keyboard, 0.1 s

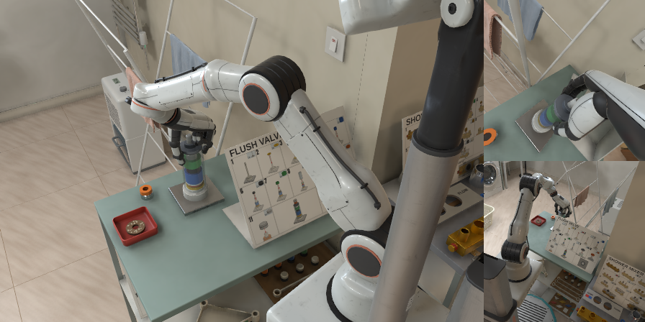R -177 857 1120, -1 100 0, 66 0 75, 61, tips 21 25 177, 34 108 178, 9 107 178, -14 61 79, -31 59 72. Base. Camera 1035, -2 62 78, 100 3 0

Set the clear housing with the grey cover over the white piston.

> x15
